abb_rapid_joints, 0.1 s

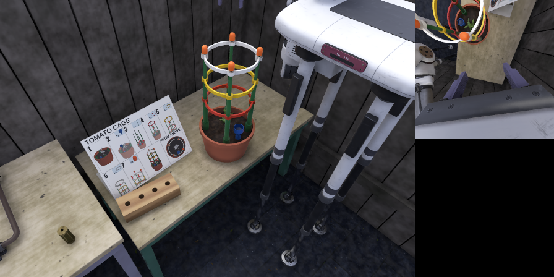R joints 51 123 -49 98 -41 116 -43, 553 88 670, -6 7 -100, 89 45 -3, 80. Torso joints 644. Base. Camera -292 920 1153, 51 -43 -74, -64 -76 0
MoveAbsJ [50.5,122.8,-48.9,97.6,-40.9,116.0,-43.3], vmax, fine, tool0;
g_MoveTo 79.9;
Set_torso [643.9];
Set_base [0.0,0.0,0.0];

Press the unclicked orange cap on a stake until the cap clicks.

Stop;
